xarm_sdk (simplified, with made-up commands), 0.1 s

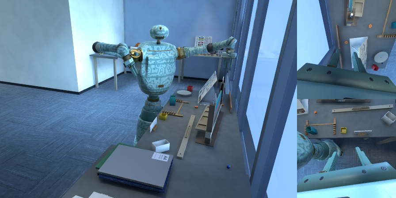R 326 -331 383, 25 40 -88, 84 -54 -1, 56. L 464 488 406, 0 0 -100, -87 -49 0, 38. Base. Camera 1742 -912 744, -84 41 -35, 44 90 2
right.set_servo_cartesian([325.7, -331.4, 382.5, -179.6, -28.3, 56.9])
right.set_gripper_position(432)
left.set_servo_cartesian([464.4, 487.6, 406.0, -179.9, 0.0, -60.9])
left.set_gripper_position(290)
base.move(0.0, 0.0, 0.0)

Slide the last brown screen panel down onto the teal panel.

right.set_servo_cartesian([325.5, -332.1, 382.3, -179.6, -28.3, 56.9])
left.set_servo_cartesian([464.3, 486.8, 406.4, -179.8, 0.0, -60.9])
base.move(-14.7, 20.7, -0.5)
